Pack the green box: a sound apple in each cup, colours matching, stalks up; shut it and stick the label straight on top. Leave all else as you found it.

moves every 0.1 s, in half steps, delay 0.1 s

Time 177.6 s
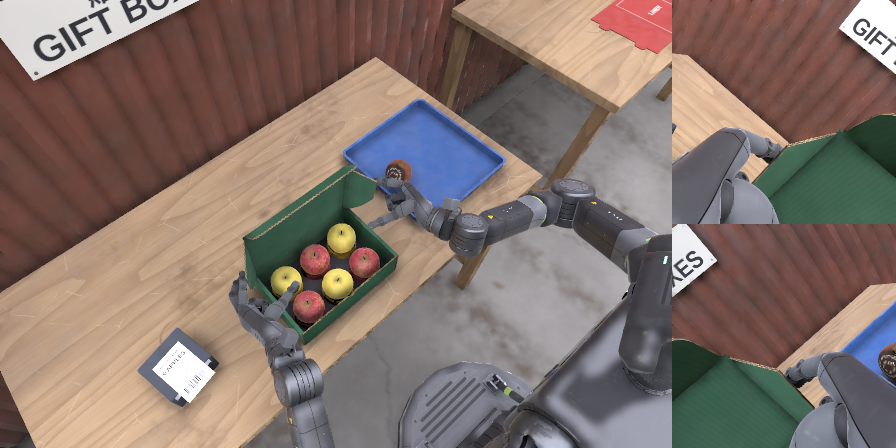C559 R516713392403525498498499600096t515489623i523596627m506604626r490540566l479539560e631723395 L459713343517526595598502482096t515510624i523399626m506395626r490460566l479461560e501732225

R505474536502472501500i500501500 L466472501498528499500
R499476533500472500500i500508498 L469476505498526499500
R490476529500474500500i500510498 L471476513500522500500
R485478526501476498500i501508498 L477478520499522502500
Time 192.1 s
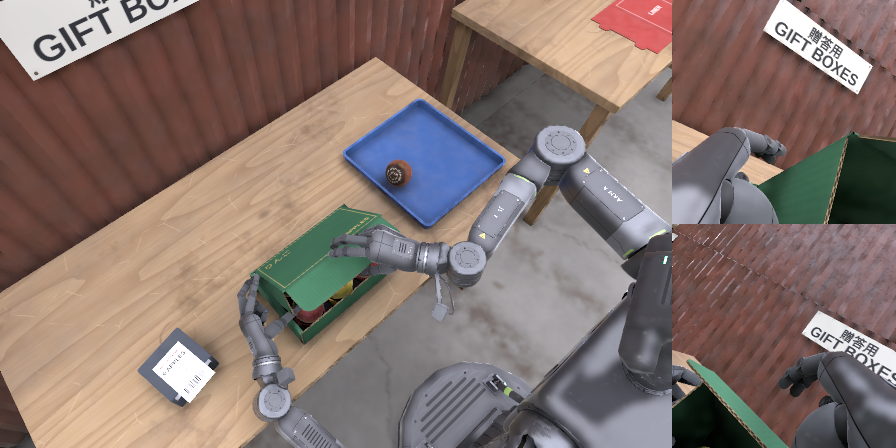C559 R502704350429568518434426517074t515502624i524591626m506591625r490540566l479539560e606681396 L461733344538517591581540458096t515511623i524396625m506395626r490460566l479461560e521755244

Lt500499500
hold
hold
R513490491499500497500t500505500i500496500m500494500
R523482480t500511500i500490500m500489500
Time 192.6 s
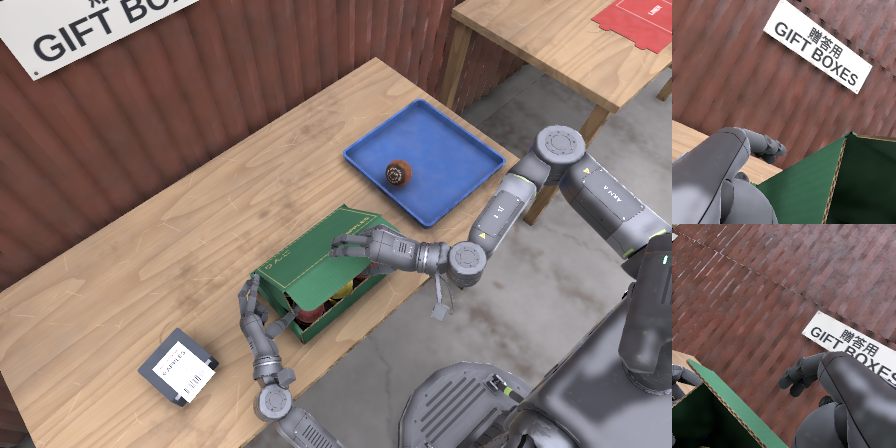C559 R502704350429568518434426517074t515502624i524591626m506591625r490540566l479539560e606681396 L461732344538517591581540458096t515510623i524396625m506395626r490460566l479461560e521755243

R527472477498502495500t500511500i500489500m500489500
R522468482499502493500t500503500i500499500m500499500
R504466500499500488500t500512499i500496500m500495499r500500498l500500498e500458496
R488472516497500487500t501522497i499490499m500489498r500500497e504458497
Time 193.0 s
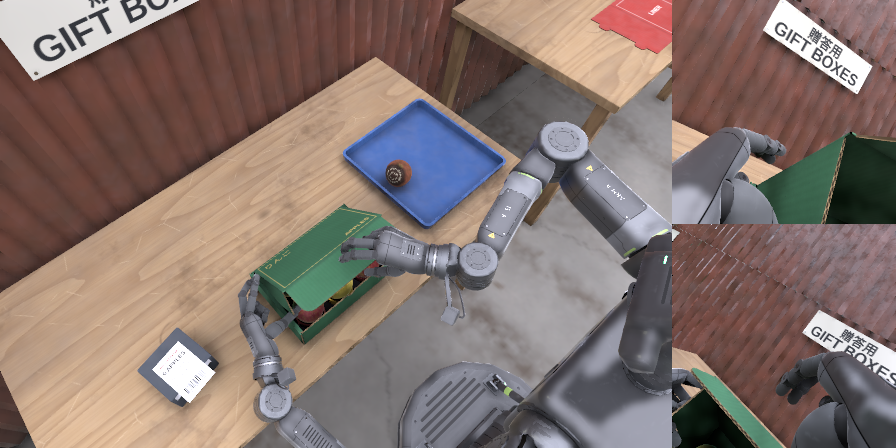C559 R506699347431570518432429518055t515512625i524582626m506581625r490540566l479539560e606677396 L461732344538517591581540458096t515510623i524396625m506395626r490460566l479461560e521755243

R473486531497500487500t500499500i500499500m500498500r500500501l500500501
R472504535496500489500t500498500i500498499m500500501r500500501l500500501
R476524531497500492500t499489501i501503500m500505501r500500502
R483538521498500495500
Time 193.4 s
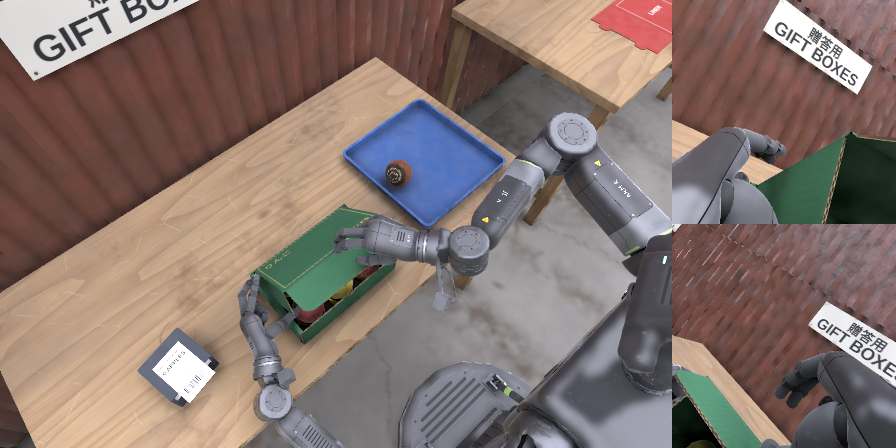C559 R502697352438576517426436519045t515519624i523579625m506578625r490540566l478539559e606672396 L461732344538517591581540458096t515510623i524396625m506395626r490460566l479461560e521755243

R493544510e494524499
R500546504t500498500
R500548504502500505500
R497546510502500510500t500497500 Lt501500500
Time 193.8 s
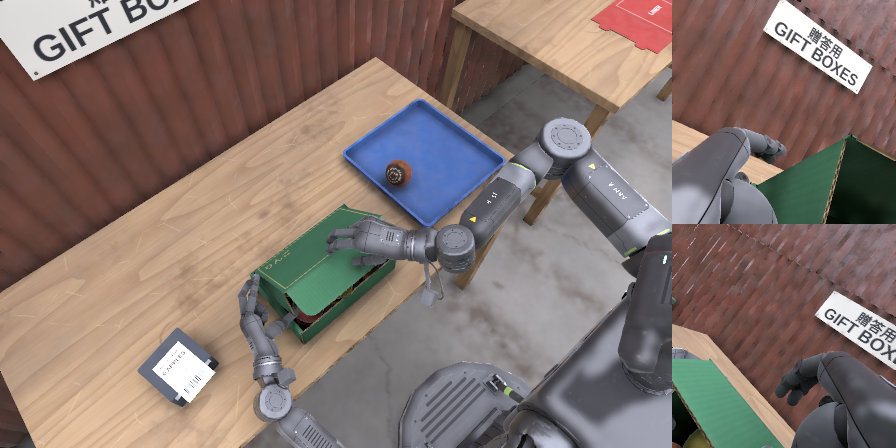C559 R499705354440578516424438520048t515516624i524579625m506579625r490540566l478539559e606676396 L461732344538518591581540458096t514510623i524396625m506395626r490460566l479461560e521755243

R491542518502500510500
R487536522501500507500
R486528520t499497501e498522499 Lt504499501
R490518515e498512499 Lt504498501
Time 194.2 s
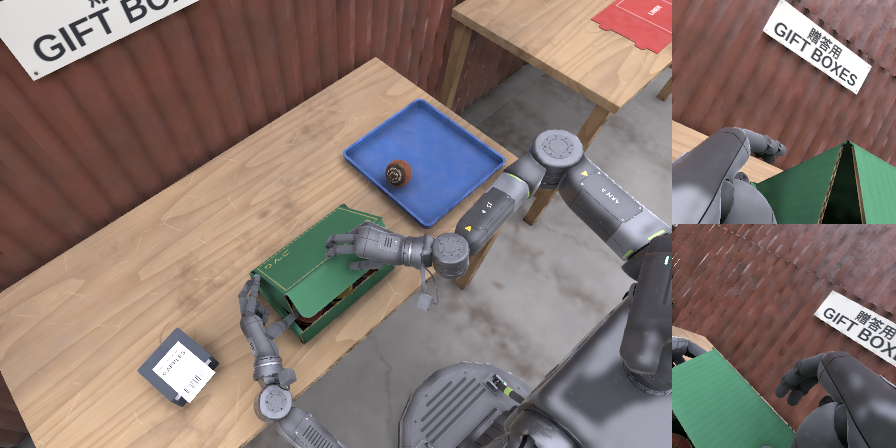C559 R498713356436575517428434519049t516515624i524579625m506579625r490540566l478539559e606685397 L462733344538517591581541458096t512512623i524396625m506395626r490460566l479461560e521755244

R496510509e498506499 Lt505497501
Rt498497500
Rt497498500 Lt505497501
hold
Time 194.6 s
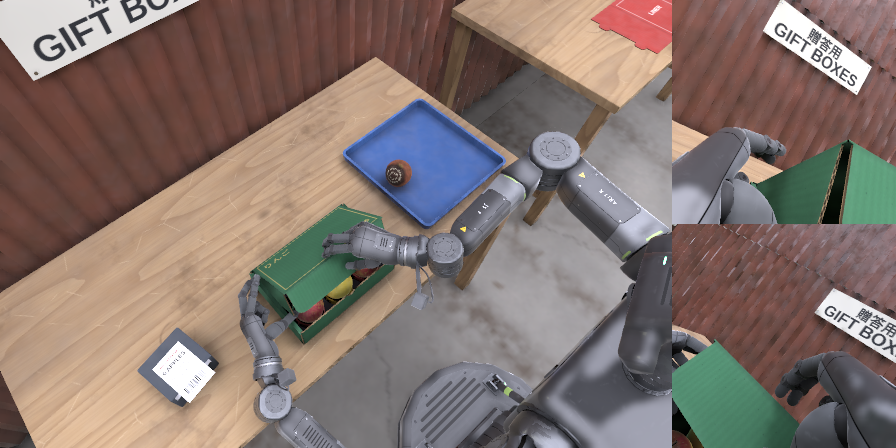C559 R496715358436575516428434519050t517514625i524579625m506579625r490540566l478539559e606686397 L461732344538517591581541458096t514511623i524396625m506395626r490460566l479461560e521755244

Lt504497500
Rt496499500 L498498495t504496501
L493498483
Rt496500500 L488498465497500501500t504498501
R500502504 L482492451496498503500t502498500
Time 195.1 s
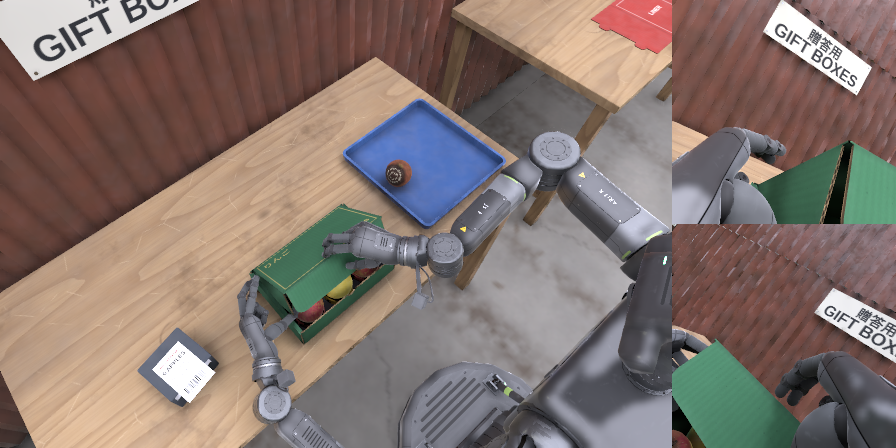C559 R496715358435575516428433519051t516513625i524579625m506579625r490540566l478539559e606686397 L461732342538517591581541458096t518508624i524396625m506395626r490460566l479461560e521755243

R500506504t495500500 L479486443493492510500t498502500
R503512504t495501499 L480480441485482522500t496503500
R504520502 L482476442480474532500t496504500
R504524500501500498500t495502499 L485472444473468540500
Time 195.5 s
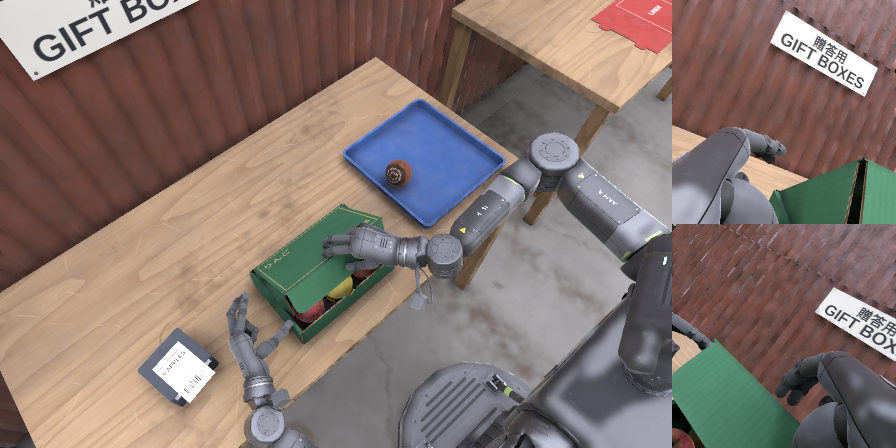C559 R496716358436575516428434519052t516512625i524579625m506579625r490540566l478539559e606687396 L456731332531525592581544461096t517509624i524396625m506395626r490460566l479461560e520753235

R504528500 L486472446472466544500
R507532499t496502500 L488472447471466546500t499500500
R507534499t496502500e499522497 L485482444472466544500
R507532499e499518497 L481496435473464545500
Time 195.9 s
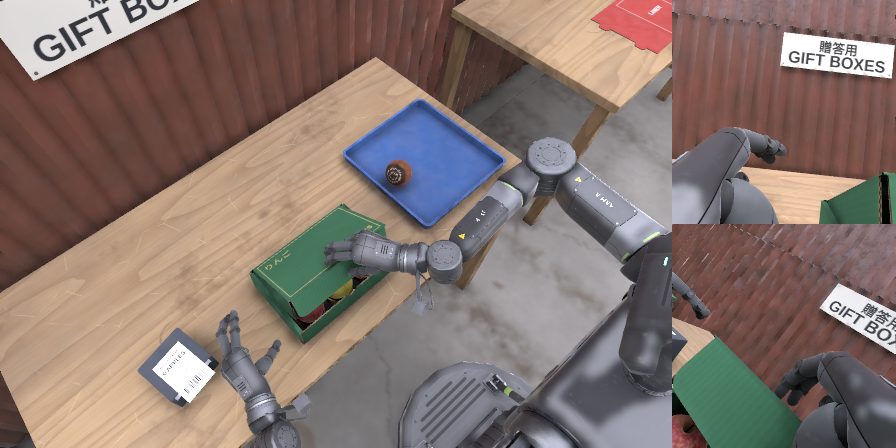C559 R497722356436576516427435519051t515513624i524579625m506579625r490540566l478539559e606691396 L452726320500547588573560468096t516511623i524396625m506395626r490460566l479461560e521748220

R506532501501502503500 L474514425473464547500
R504530500 L472528417471464546500
R504528500503500504500 L470534416471464546500
R504526500503500504500 L472534417472464544500
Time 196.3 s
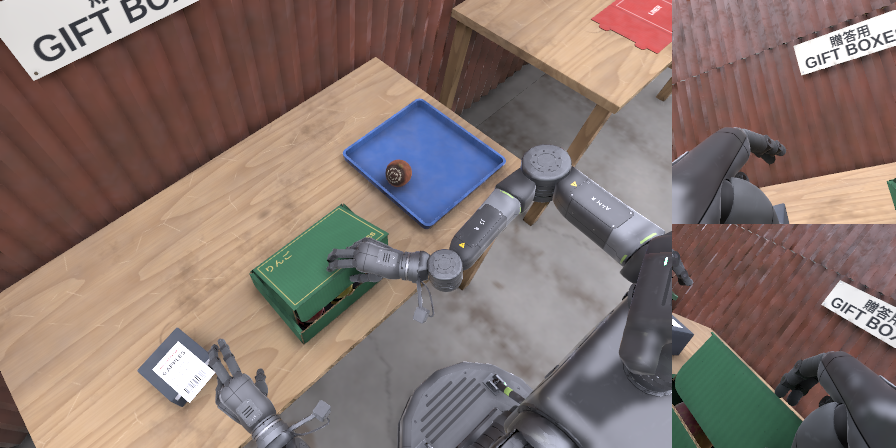C559 R499728355436575516427434519050t515514624i524579625m506579625r490540566l478539559e606695395 L445728305463556574559576472096t515510624i524396625m506395626r490460566l479461560e531749214

R505524503 L474530430475470537500
R503518504501500503500 L479522447481476529500
R502510505 L486514469488486516500
L495506488495494506500
